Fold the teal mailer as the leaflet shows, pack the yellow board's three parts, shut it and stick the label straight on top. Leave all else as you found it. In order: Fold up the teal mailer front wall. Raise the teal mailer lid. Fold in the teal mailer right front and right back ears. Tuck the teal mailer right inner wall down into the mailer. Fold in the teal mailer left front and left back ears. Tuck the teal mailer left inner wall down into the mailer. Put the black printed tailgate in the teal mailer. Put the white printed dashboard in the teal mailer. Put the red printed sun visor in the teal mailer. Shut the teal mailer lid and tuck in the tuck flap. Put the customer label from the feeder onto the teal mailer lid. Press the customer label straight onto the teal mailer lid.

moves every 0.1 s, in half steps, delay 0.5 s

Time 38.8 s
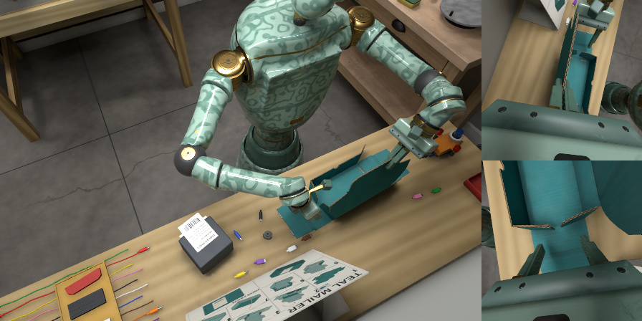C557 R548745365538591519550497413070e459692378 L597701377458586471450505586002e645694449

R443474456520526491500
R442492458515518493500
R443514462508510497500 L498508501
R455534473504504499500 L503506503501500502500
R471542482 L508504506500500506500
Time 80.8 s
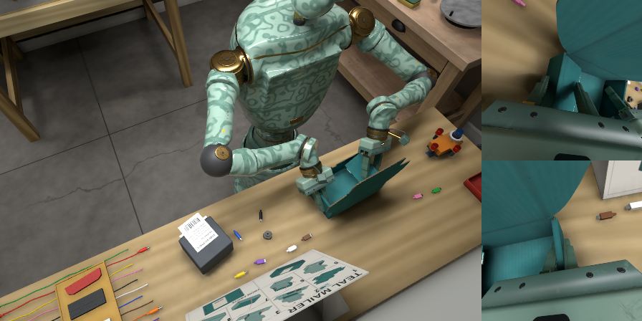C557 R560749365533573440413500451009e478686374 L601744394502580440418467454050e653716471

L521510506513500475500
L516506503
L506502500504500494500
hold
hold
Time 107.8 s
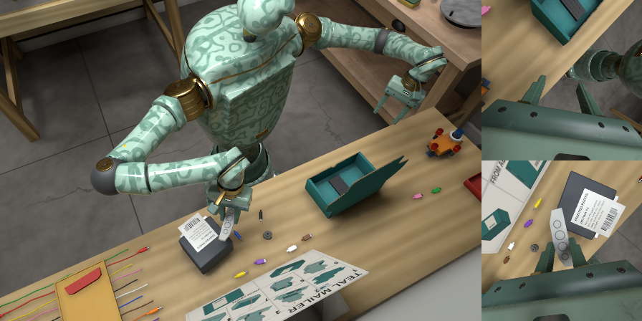C557 R492723351495597476402500518029e424668351 L614717435470594484417483552060e623698508

R605504556502476499500
R605506556502476499500
R605506556501476497500e610512520
R605506556501476497500e606520526
R604504554501476497500
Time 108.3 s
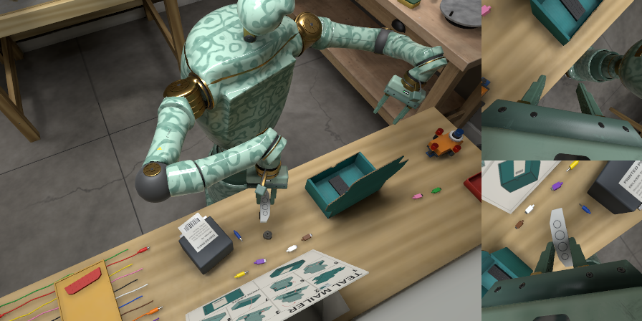C557 R516724363500597475400500499029e455663346 L614717435470594484417483552060e623698508

R604504554500476500500
R605504556499476498500
R606506558501476497500
R605506556501476497500e584532556
R602508555501476497500e579538560
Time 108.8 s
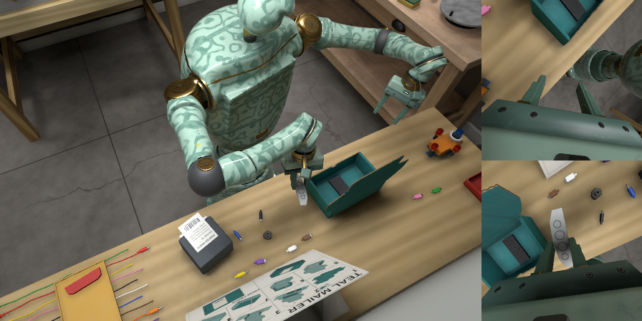C557 R543725376505597476402500479029e483665351 L614717435470594484417483552060e623698508

R599518545501480497500
R592534535501486497500
R572554520499492498500
R551570508
R528580501
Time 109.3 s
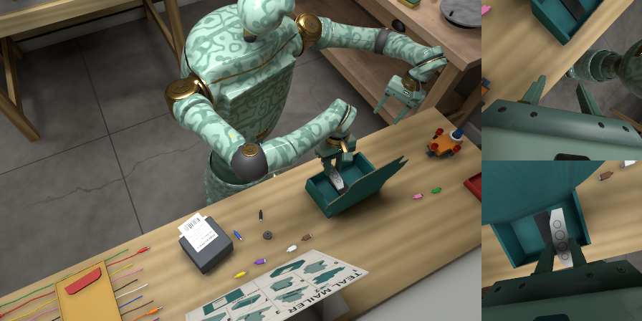C557 R570727390509597478409499459029e506671365 L614717435470594484417483552060e623698508

R513582500
R504568499
R502550499
R500526500
R498510501
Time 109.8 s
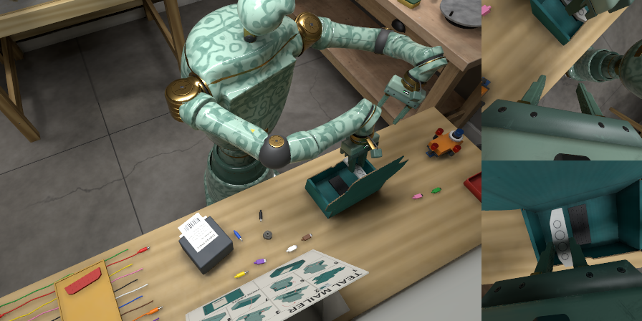C557 R589739395511597479413499451029e517683378 L614717435470594484417483552060e623698508

hold
hold
R500500500
hold
hold
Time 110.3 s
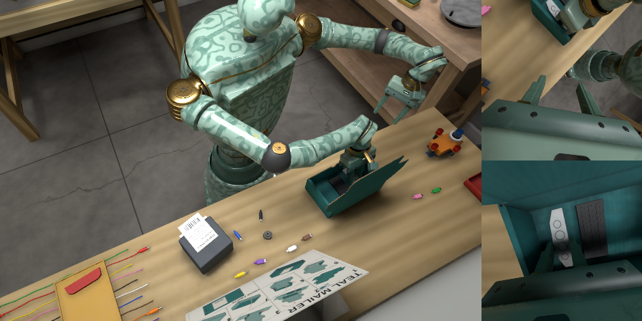C557 R590752395512597479413500451029e518690379 L614717435470594484417483552060e623698508

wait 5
R500500500500500500512
hold
hold
hold
R498490501
R498464501
R496436499
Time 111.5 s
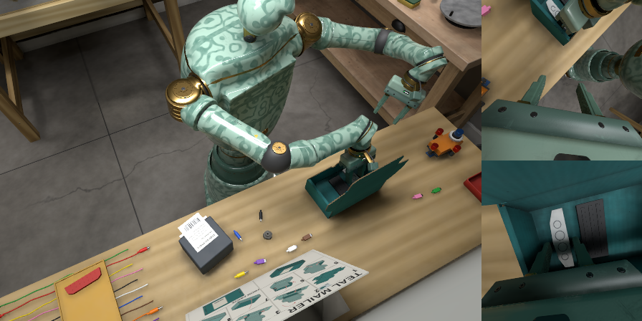C557 R590752394512597479413500451041e518690379 L614717435470594484417483552060e623698508

R494418500
R485412501
R460416501
R431426495501504502500
R408450482503510501500
R398474471503518501500
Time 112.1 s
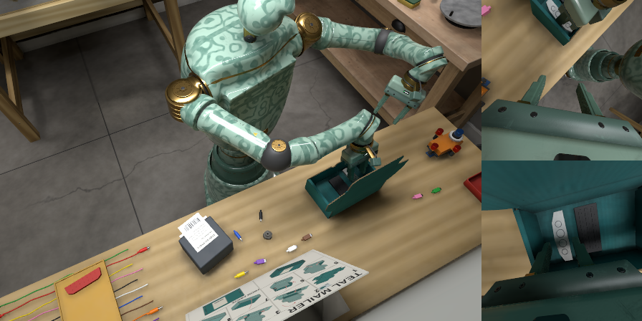C557 R590741394512597479413500451041e517683377 L614717435470594484417483552060e623698508

R394492461503522501500
R394498459501522504500
R394498459503522503500e417482447
R392498460503524503500e412486451
R393498457503524501500e408486457
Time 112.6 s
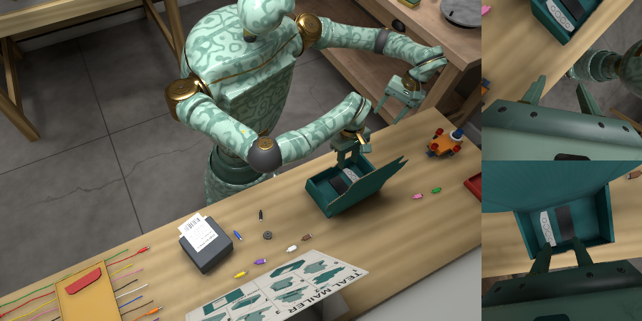C557 R572725392512597479410501457041e505670365 L614717435470594483417483552060e623698508

R393500457501522504500e405490462
R394500459503522503500
R392498460503524501500
R392498460503524501500
R392500460501524504500
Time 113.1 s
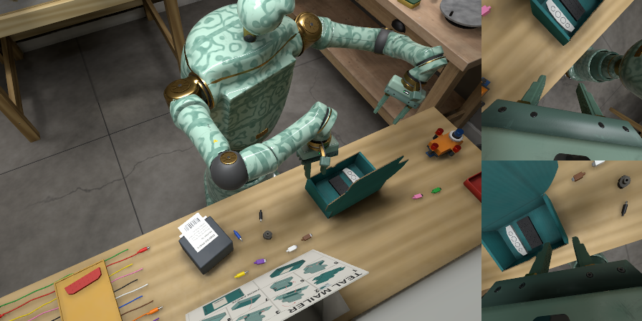C557 R545724381507597479403502475041e483665352 L614717435470594483417483552060e623698508

R394500459501524504500
R394498459503522501500
R394498459503522501500
R392500460503524503500
R394500459501524504500
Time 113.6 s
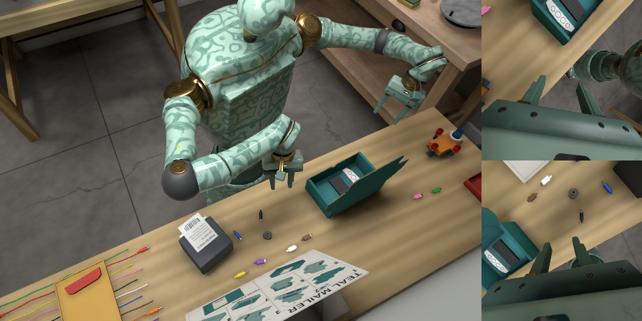C557 R518724371503598480400502495041e455663346 L614717435470594483417483552060e623698508

R396500459501524502500
R396498459501524502500
R394500459501524502500
R393500457501526502500
R393500457501526502500
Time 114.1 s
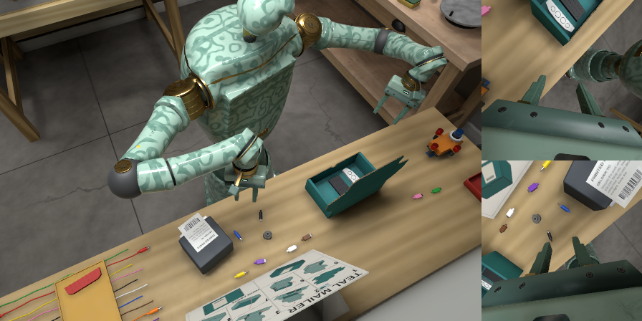C557 R491723361498598482401501515041e423667351 L614717435470594483417483552060e623698508

R395500457501526502500
R395502457501526502500
R394502455501526502500
R393502456501526502500
R393502457499528503500e472528556
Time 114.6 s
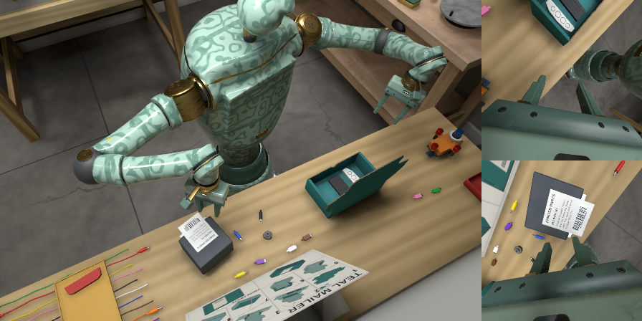C557 R464723351495599484407501536041e396679369 L614717435470594483417483552060e623698508

R395502457499528503500e478528547
R394502455499528503500e483522539
R393502456501528502500e486518534
R393502456501528502500e491514524
R394504455499526503500e496512514
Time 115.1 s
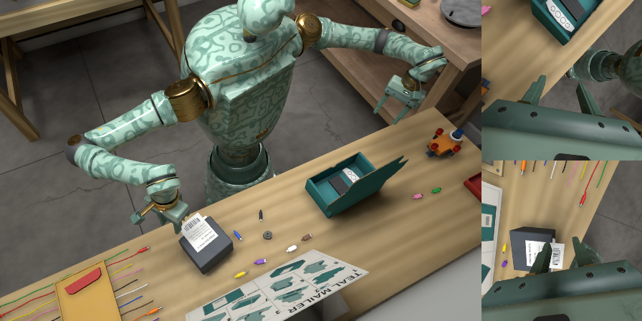C557 R437723340491599486417500556041e384688386 L614717435470594483417483552060e623698508

R396510454499524503500e500514506
R397518456499522503500e503522503
R401534455499518503500e507524496
R407546455498514501500e511526488
R413558455e515534487
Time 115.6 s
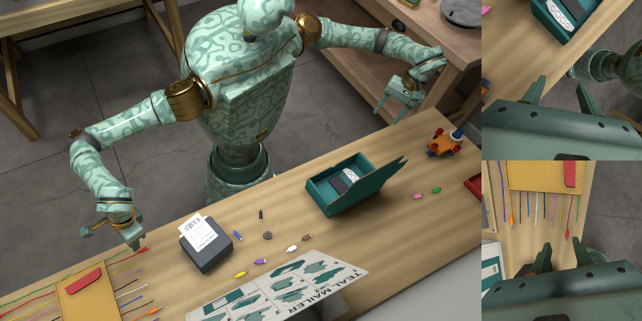C557 R411724329488599489433500574041e382692393 L614717435470594483417483552060e623698508

R421564459
R431564464
R444552470
R467530484
hold
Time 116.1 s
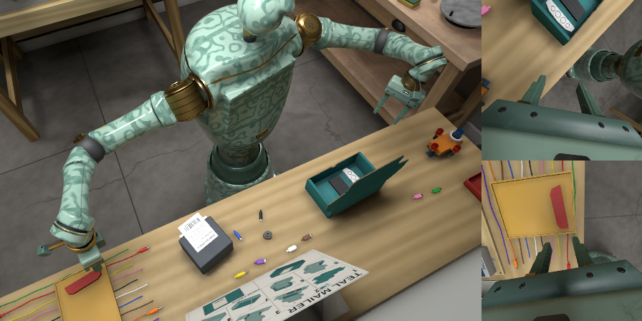C557 R387734318487599491444500583041e384699392 L614717435470594483417483552060e623698508

hold
R498500501499500503500
hold
hold
R500518500e504512499
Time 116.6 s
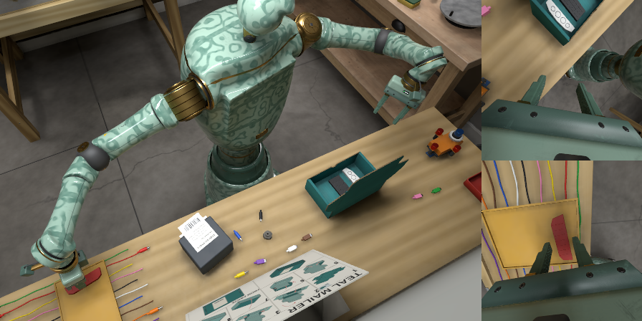C557 R376744312487599491444500583041e386701388 L614717435470594484417483552060e623698508

R502534499e506518498
R501538497
R500530500
R501516502
hold
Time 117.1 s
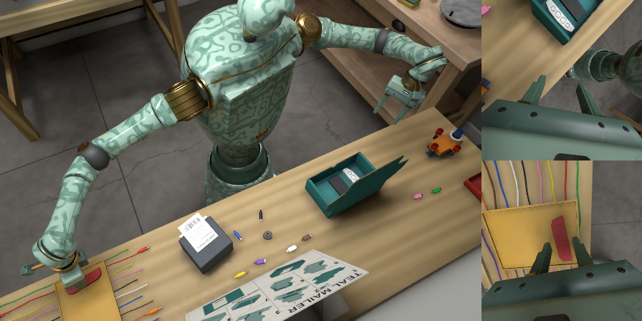C557 R376746312486598490444500583041e386701389 L614717435470594484417483552060e623698508

R500500500
hold
R500500500500500500481
hold
hold
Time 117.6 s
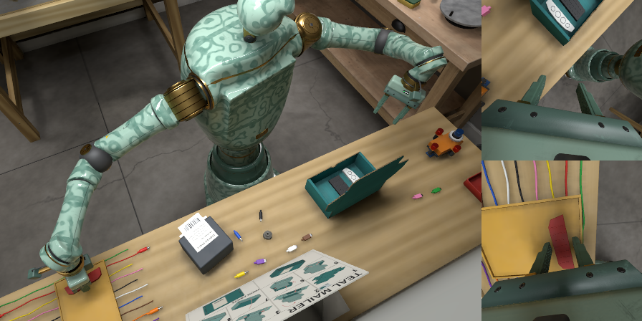C557 R376752312486598490444500583041e387704389 L614717435470594484417483552060e623698508

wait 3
R506468504500500500490
R513436508
R527414516e492480503
R539412523e492476501
R551414527502498499500e491472503
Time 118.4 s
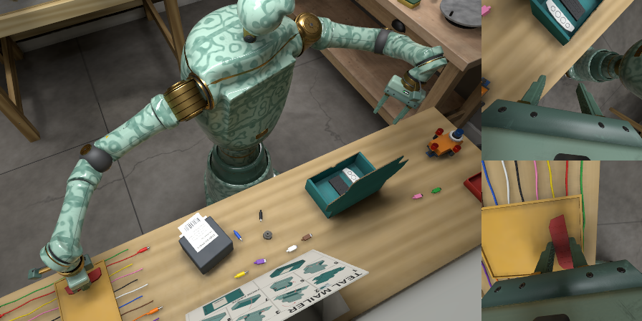C557 R376752312486598490444500583029e387704389 L614717435470594484417483552060e623698508

R563422530502494499500e491470503
R580442532502488499500e492474503
R595462534502484499500e494478502
R604480535502480499500e497478497
R608492534502476499500e499480492
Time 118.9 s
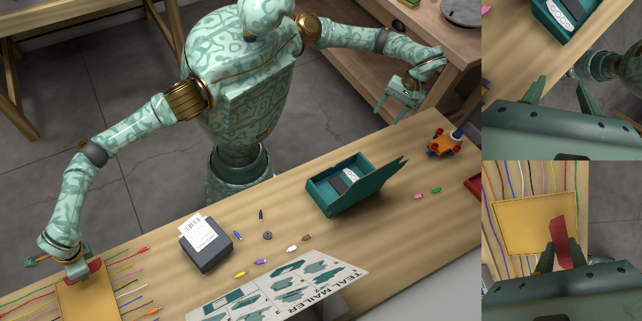C557 R384733316485598490444500583029e384698390 L614717435470594484417483552060e623698508

R611498535503476497500e505486484
R611498535503476497500e509482476
R611498535501476497500e511478471
R611500535502476499500e515476463
R611498535502476499500e525478454
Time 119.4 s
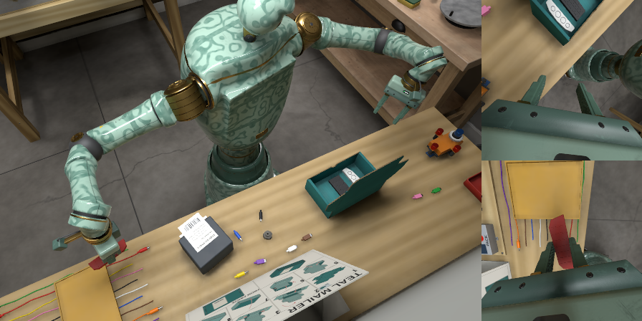C557 R408723324486598487432500573029e383693390 L614717435470594484417483552060e623698508

R611498535502476499500
R609498536499474498500
R609500537501474497500
R610500539501474497500
R610502539501474497500
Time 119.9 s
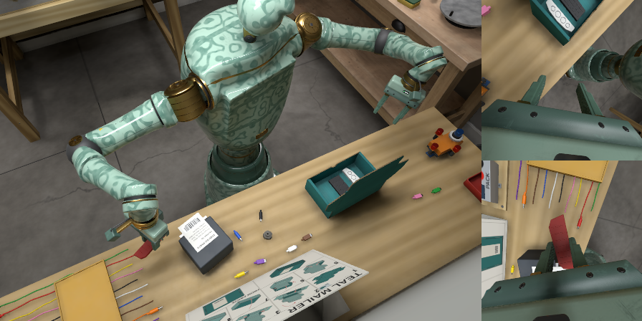C557 R436723332489598486418499557029e387687382 L614717435470594484417483552060e623698508

R608502540501474497500
R609500542502472499500
R609502542500472500500e591456443
R607502543499472498500e597456449
R607502544501472497500
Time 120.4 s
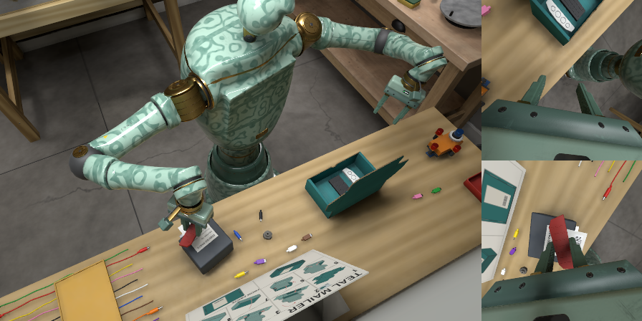C557 R464723341493598484407500537029e399677366 L614717435470594484417483552060e623698508

R606504547501470497500
R606504547501470497500
R606504547501470497500
R606504547499470498500
R606506547499468498500
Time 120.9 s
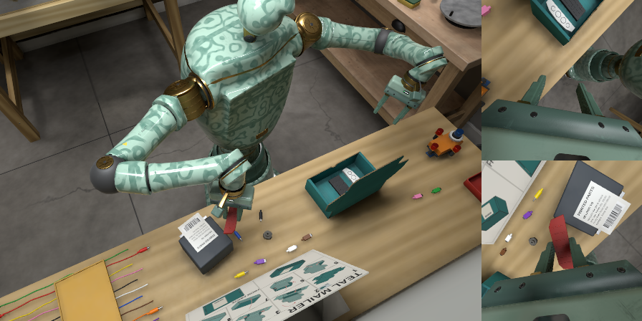C557 R492723351497598483401499514029e422667352 L614717435470594484417483552060e623698508

R607506549501468497500
R607506549501470497500
R607506549499470498500
R606506547499470498500
R604506548499470498500e599520526
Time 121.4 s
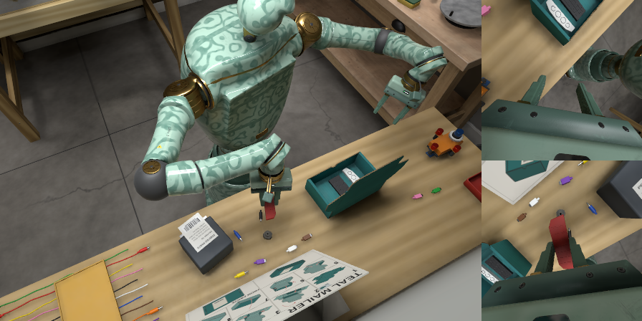C557 R519725362502598483401499487029e452662346 L614717435470594484417483552060e623698508

R603510544501470497500e594530530
R595526534501478497500e584538531
R583542523499488498500e571544531
R561560511499494498500
R539572502
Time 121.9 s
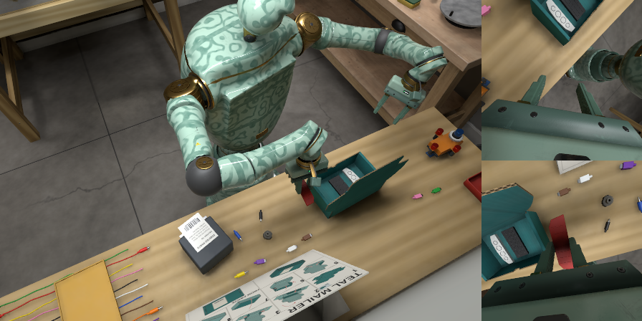C557 R547727374506599484408499461029e479664350 L614717435470594484417483552060e623698508

R518580498
R507578496
R504562494
R504542494
R503520495
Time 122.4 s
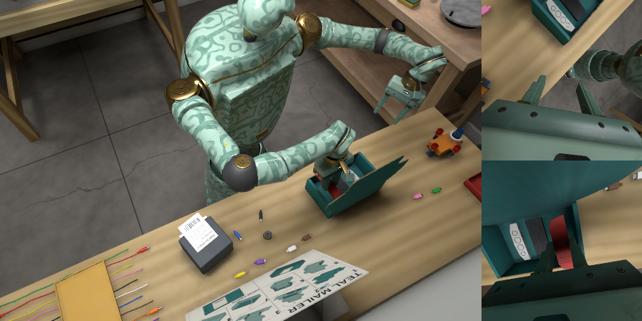C557 R565739379508599485413500451029e496676357 L614717435470594484417483552060e623698508

R499506498
hold
hold
R498502501500500500512
hold
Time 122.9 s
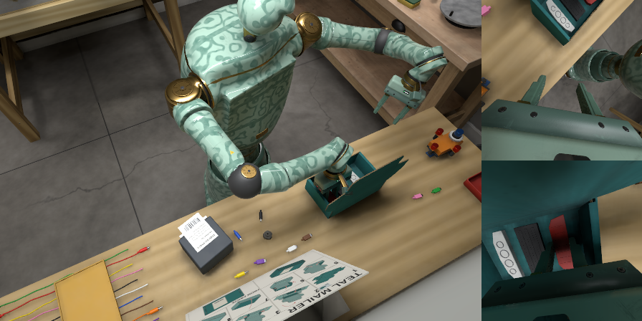C557 R567752377508599485413500451029e497685358 L614717435470594484417483552060e623698508

hold
hold
R498482501
R500450500
R498422501
R496410501
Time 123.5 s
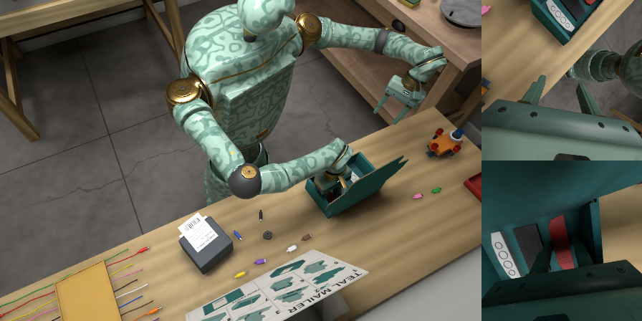C557 R567753377508599485413500451041e497685358 L614717435470594484417483552060e623698508

R485408505500498500500
R465412509500492500500
R457430504501482497500
R462458494503470495500
R470478485503464495500
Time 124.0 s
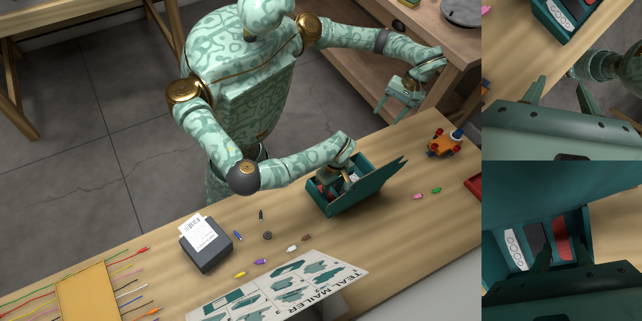C557 R566739377509599485413500451041e496676357 L614717435470594484417483552060e623698508

R473486482503462495500
R473484482501462496500
R471484482501462496500e453524480
R472484484503462495500
R472486484503462495500
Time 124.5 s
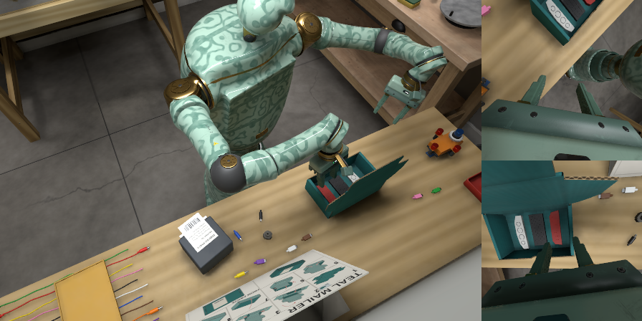C557 R558724377515598488424504435041e485669352 L614717435470594483417483552060e623698508

R473484484503462495500
R473484484503462495500
R472484484502462493500
R472484484502462493500
R471482482503464495500
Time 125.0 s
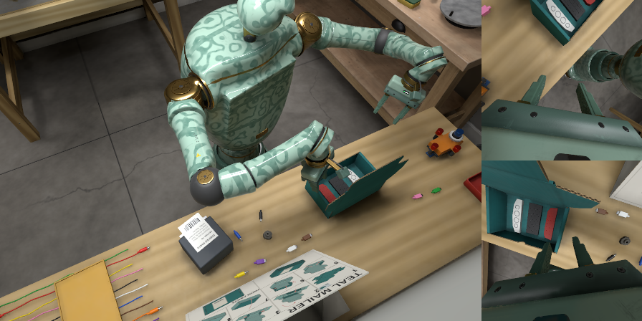C557 R551720373522598496451508413041e473674347 L614717435470594484417483552060e623698508

R472484484503462495500
R472484484503462495500
R470484485503462495500
R469484483502462493500
R469484483500462494500
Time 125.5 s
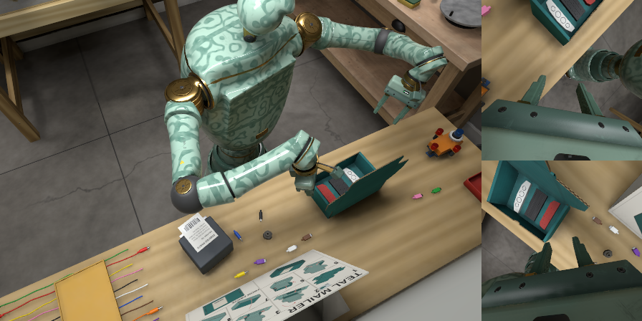C557 R543716368527596506483511402041e461678345 L614717435470594483417483552060e623698508

R472486486501466496500
R477486489501470497500
R485490492501478497500
hold
R497500499
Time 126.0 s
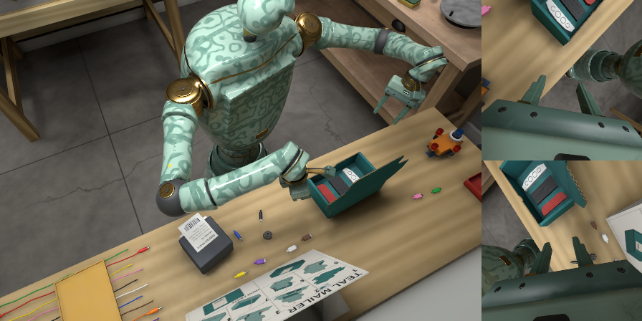C557 R536712364528595517518513402041e452681344 L614717435470594484417483552060e623698508

R498500501
hold
B501504497
B502514490
B505528480
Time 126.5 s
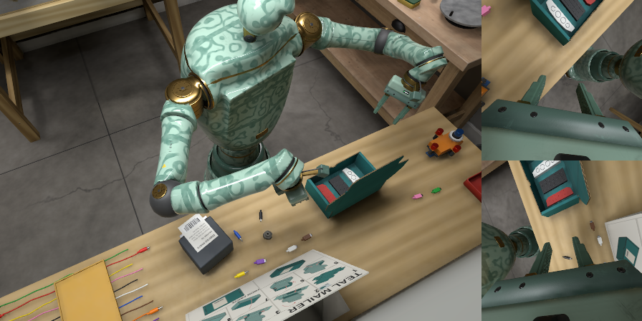C557 R532710362526594522533513407041e450682344 L614717435470594484417483552060e623698508

B508541470
B510550463
B511554460
B511553462
B509547466
B507536474
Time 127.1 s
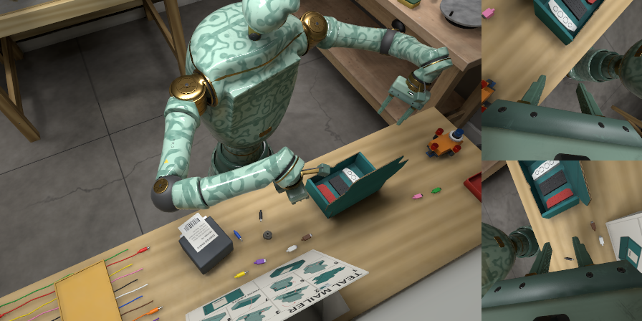C557 R535710365527594521528513405041e452682351 L620717433470594485419483557060e633698506

B504522483
hold
hold
hold
hold
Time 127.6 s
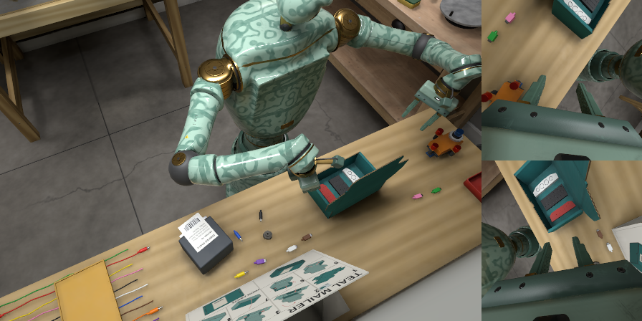C557 R545710371529594517516513402041e460682368 L638717428468594489427483566060e659698498

hold
R512490485499490496523 L493498479492504507504
R523478467499480492500 L483494455482510515500
R535470453499472490500 L477494436475512519500
R542468450498470488500 L475494430472514522500
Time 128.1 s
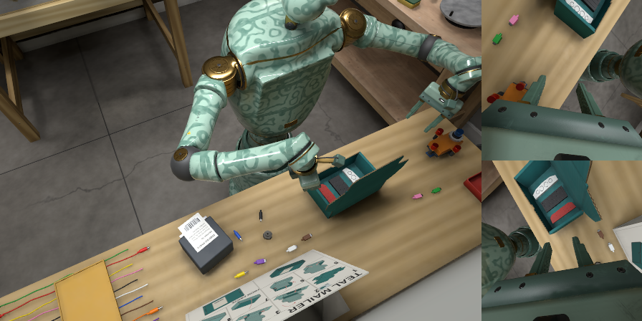C557 R544710371530594517515513402041e460682369 L638717427468594489428483567060e661698497

R548468453496468489500 L475492430470514523500
R553468462496470489500 L475492430470514523500e467552444
R566478489497480491500 L475492430470514523500e462550441
R575490517498490494500 L476492428472514522500e458542438
R577498536 L485492416475512519500e458524425
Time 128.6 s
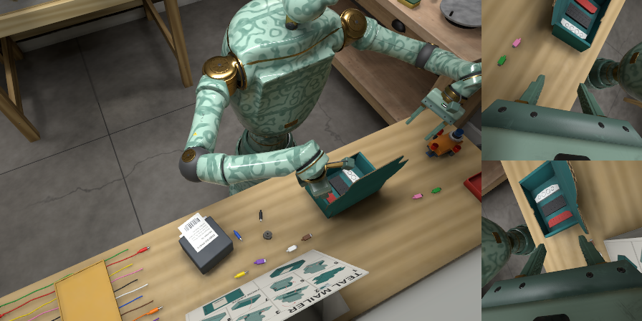C557 R551705363532592522533511406064e468681368 L634716415455587479436485576064e658705490

R573500541 L496492406480510515500e456504413
R566502539 L508496405488504508500
R556502534 L517498417494500502500
R533500523 L511498452
R511498509 L505498484
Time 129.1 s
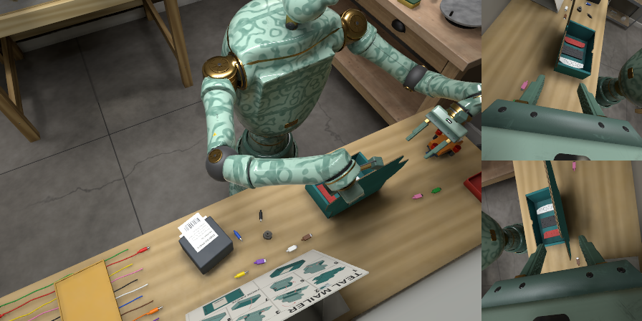C557 R568701361534590526548507413064e486679368 L628714396435569467449494586064e648716473

hold
hold
L501498502500500500500
hold
R499500503500498500460 L501498502500500500506
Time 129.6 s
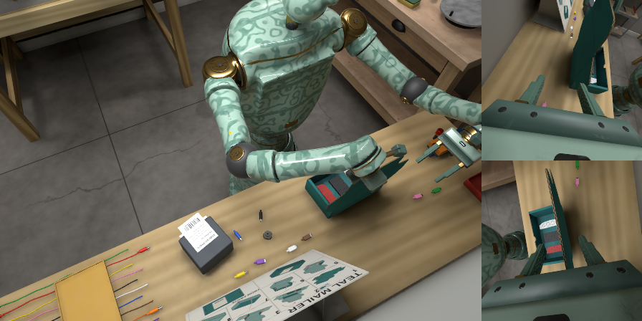C557 R580701368534590526548507412064e496679369 L630713380432564465452496588064e642711459

R499500503500498500460
R500498500500500500460
R500498500500500500475
hold
hold
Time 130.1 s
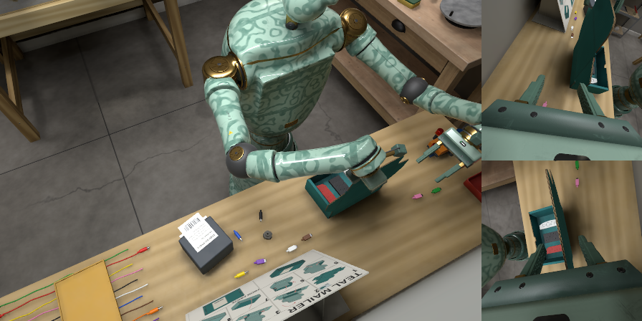C557 R580701368534590526548507413053e496679369 L631713380432564465452496588064e642711459

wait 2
L485504494
R500504500 L462514481
R500506500 L453522486
R500510500 L463524508
R500512500 L471522528
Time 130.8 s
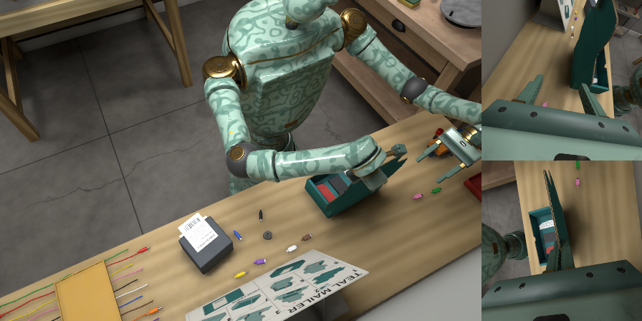C557 R580701368534590526549507413002e496679369 L631713380432564465452496587070e642711459

L470516535e498540532
R500514500 L462508532e494534525
L452504520
R499514498500502500500 L446502508
L442500496
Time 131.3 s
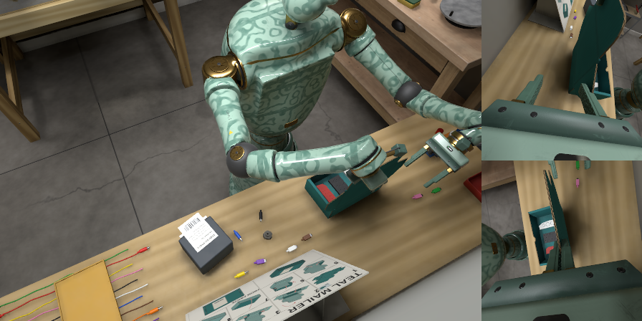C557 R580701368534590526549507413002e496679369 L622718380432564465452497587070e639718460

L448500482
L457500466
L471500463
hold
hold
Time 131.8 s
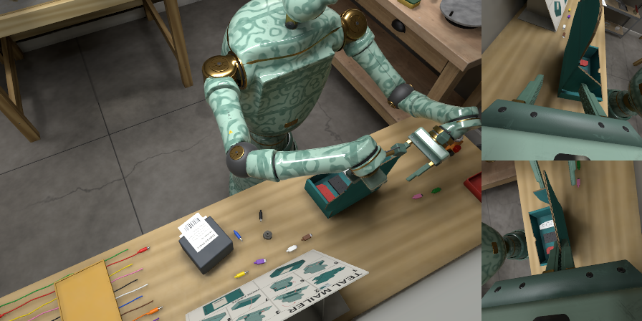C557 R579701368534590526549507413002e496679369 L610719385432564464451497587070e636724464

hold
hold
L494498508500500500460
L489498516500500500460
L492500513500498500460
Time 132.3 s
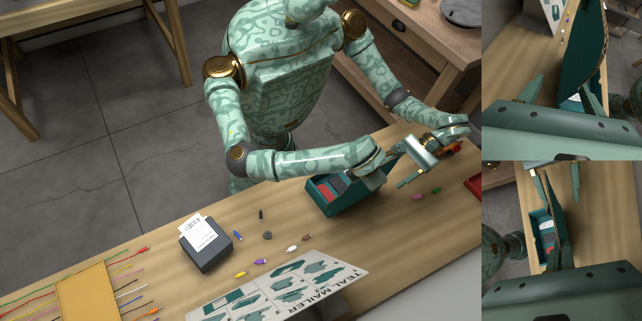C557 R580701368534590526549506413002e496679369 L604719379432564465452497588070e633724459

L497500505502498499471
Le497504497
hold
L501500497
L501500497500500500497
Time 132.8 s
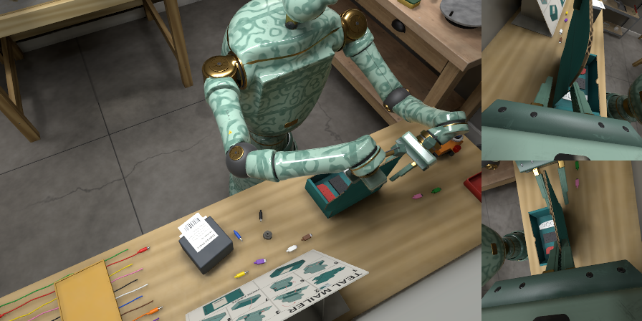C557 R580701368535590525548506413002e496679369 L602719382432564465452497588026e633725461

hold
hold
L501500497500498500540
L501500497500498500540
L502500499501498502540
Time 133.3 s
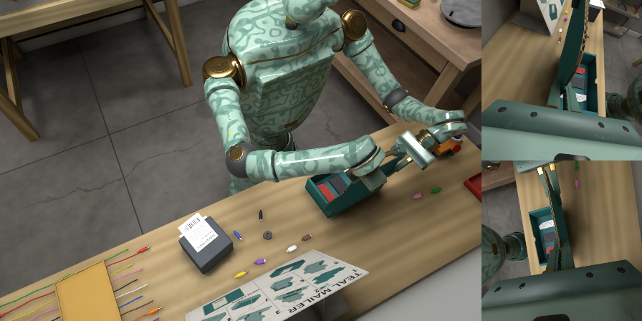C557 R580701368535590525548506412002e496679369 L602719382432564465452497588007e633725460

R500514500 L500500500501498502517
hold
hold
L504500501501500497500
L527492512503500495500
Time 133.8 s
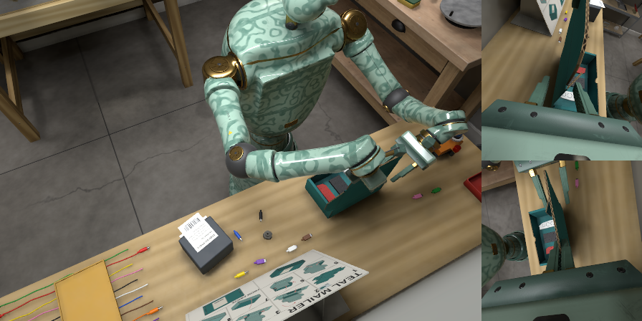C557 R580701368535590525548506412002e496679369 L603719382432564465452497588058e633725460

L551484527505502490500
L567476537508504485500
L566466535511504482500
L545448521516502478500
L520434504521502474500
